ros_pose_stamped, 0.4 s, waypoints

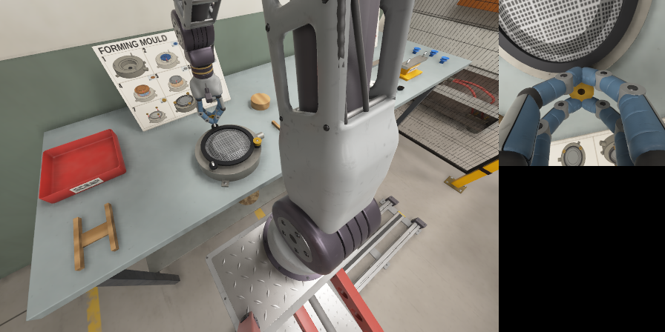R 762 -4 106, 0 0 -100, 28 96 0, 0, tips 19 -4 145, 18 4 145, -18 6 145, -18 -6 146. Base. Camera 284 151 490, 48 -31 -82, -54 -84 0
pose: {position: {x: 0.7617, y: -0.0036, z: 0.1058}, orientation: {x: 0.142, y: 0.990, z: 0.001, w: 0.002}}
gripper: {position: 0.0000}
thumb: {thumb_x: 0.0194, thumb_y: -0.0036, thumb_z: 0.1451}
index: {index_x: 0.0184, index_y: 0.0043, index_z: 0.1453}
middle: {middle_x: -0.0184, middle_y: 0.0055, middle_z: 0.1451}
ring: {ring_x: -0.0184, ring_y: -0.0063, ring_z: 0.1458}
base: {forward: 0.0000, left: 0.0000, turn_left: 0.000}

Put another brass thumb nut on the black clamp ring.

pose: {position: {x: 0.7617, y: -0.0036, z: 0.0958}, orientation: {x: -0.110, y: 0.994, z: 0.000, w: 0.005}}
thumb: {thumb_x: 0.0184, thumb_y: 0.0043, thumb_z: 0.1412}
index: {index_x: 0.0184, index_y: -0.0090, index_z: 0.1384}
middle: {middle_x: -0.0184, middle_y: -0.0077, middle_z: 0.1385}
ring: {ring_x: -0.0184, ring_y: 0.0094, ring_z: 0.1381}
base: {forward: 0.0000, left: 0.0007, turn_left: 0.000}
